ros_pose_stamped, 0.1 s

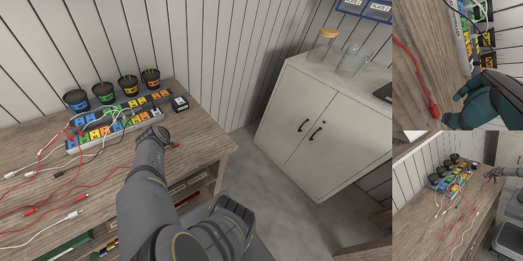R 411 -4 50, 2 -51 -86, 100 4 0, 14, tips 13 21 105, 13 58 105, 5 37 62. Base. Head -30 49. Camera 6 119 571, 57 -34 -75, -51 -86 0
pose: {position: {x: 0.4107, y: -0.0036, z: 0.0500}, orientation: {x: 0.669, y: 0.693, z: -0.183, w: 0.193}}
gripper: {position: 0.0138}
thumb: {thumb_x: 0.0126, thumb_y: 0.0209, thumb_z: 0.1046}
index: {index_x: 0.0127, index_y: 0.0579, index_z: 0.1051}
middle: {middle_x: 0.0051, middle_y: 0.0366, middle_z: 0.0625}
base: {forward: 0.0000, left: 0.0000, turn_left: 0.000}
head: {pan: -0.532, tilt: 0.849}

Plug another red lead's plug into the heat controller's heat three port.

pose: {position: {x: 0.4105, y: -0.0123, z: 0.0326}, orientation: {x: 0.646, y: 0.671, z: -0.252, w: 0.261}}
gripper: {position: 0.0137}
thumb: {thumb_x: 0.0125, thumb_y: 0.0211, thumb_z: 0.1045}
index: {index_x: 0.0127, index_y: 0.0580, index_z: 0.1053}
middle: {middle_x: 0.0052, middle_y: 0.0369, middle_z: 0.0618}
base: {forward: 0.0000, left: -0.0001, turn_left: 0.000}
